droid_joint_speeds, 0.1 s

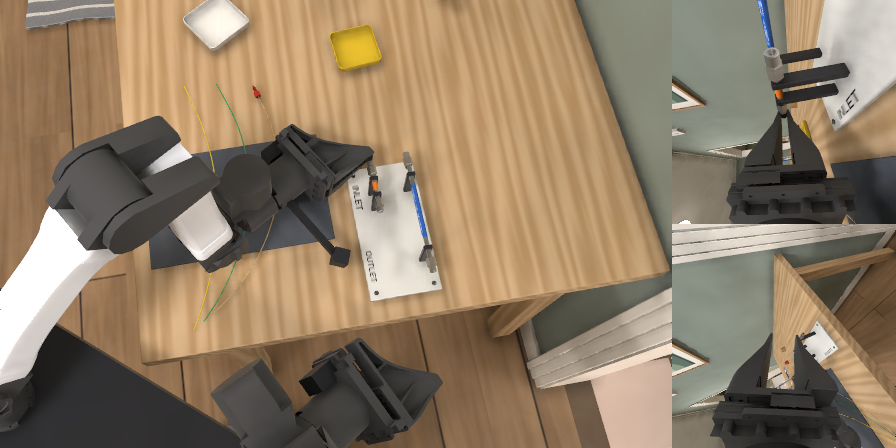R joints 65 7 129 27 153 -2, 310 -122 171, 86 -26 -43, -32 38 -87, 30. L joints 18 60 121 -86 90 87, 567 88 62, 95 -31 -9, -7 8 -99, 8. Camera 201 -80 912, 29 17 -94, 49 -87 -1

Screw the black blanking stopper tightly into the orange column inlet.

[0.00, 0.00, 0.00, 0.00, 0.00, 0.00, 0.60, 0.00, 0.00, 0.00, 0.00, 0.00, 0.00, 0.96]
